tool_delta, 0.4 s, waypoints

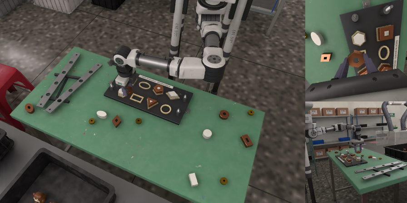R -118 929 734, 1 100 -1, 40 0 92, 43. Base. Camera 1023, 0 81 58, 100 0 0

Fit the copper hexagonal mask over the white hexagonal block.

R544521527500501501490 B500500500
